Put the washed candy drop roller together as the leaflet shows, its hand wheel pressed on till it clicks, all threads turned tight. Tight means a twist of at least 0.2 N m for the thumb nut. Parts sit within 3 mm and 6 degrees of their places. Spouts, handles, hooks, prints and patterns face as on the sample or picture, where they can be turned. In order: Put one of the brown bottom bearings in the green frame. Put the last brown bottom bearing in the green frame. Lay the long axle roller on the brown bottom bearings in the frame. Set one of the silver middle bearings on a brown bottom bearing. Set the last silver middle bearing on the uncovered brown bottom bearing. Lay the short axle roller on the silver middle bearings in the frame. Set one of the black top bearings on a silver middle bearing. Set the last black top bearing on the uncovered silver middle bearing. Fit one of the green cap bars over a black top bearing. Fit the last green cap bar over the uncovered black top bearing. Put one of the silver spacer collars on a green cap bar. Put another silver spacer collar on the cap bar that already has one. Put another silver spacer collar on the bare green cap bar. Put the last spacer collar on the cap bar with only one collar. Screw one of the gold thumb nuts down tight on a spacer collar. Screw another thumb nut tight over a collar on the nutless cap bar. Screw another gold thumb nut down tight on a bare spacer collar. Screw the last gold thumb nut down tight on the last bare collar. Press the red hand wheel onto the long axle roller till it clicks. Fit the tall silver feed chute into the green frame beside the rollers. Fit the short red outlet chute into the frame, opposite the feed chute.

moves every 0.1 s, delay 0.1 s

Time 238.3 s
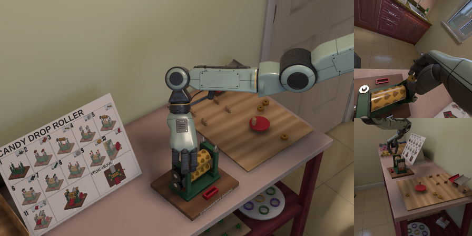C541 R506794541501600500500500400016t520540648i531576649m508575649r487549573e585725558

R501500499500521500500t503527490r500501497
R501500500500523500500t503526490m499486494r500501497
R501500500501528500500t504529489i498487496m499485494
R501500499501532500500t504531488i498485495m499484493r499501498
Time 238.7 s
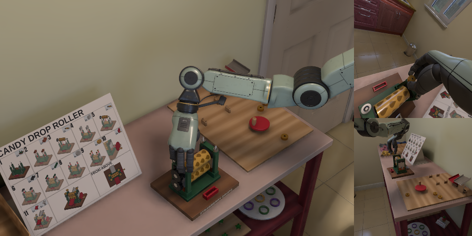C541 R506794541501600500466500406016t519539648i531575649m508575649r487549570e598740557

R501500499500534501500t505533486i497484494m499482492
R501500499500535501500t505532487i497485495m499483493r499502499
R501500499500535500500t505530488i497486495m499484493
R500500499500534500500t504529489i498487496r500501499
